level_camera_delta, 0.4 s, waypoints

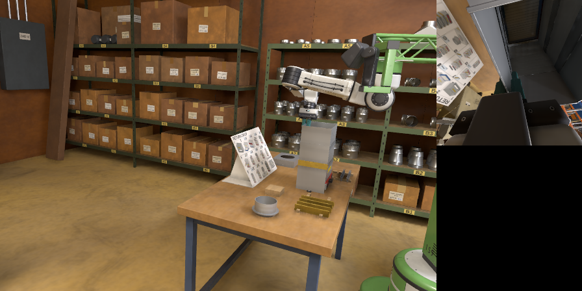R 490 294 1719, -17 93 -33, 88 0 -47, 12. Base. Camera 604, 1 22 97, 100 -4 0

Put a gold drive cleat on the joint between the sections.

R500495500500500500508 B500500500
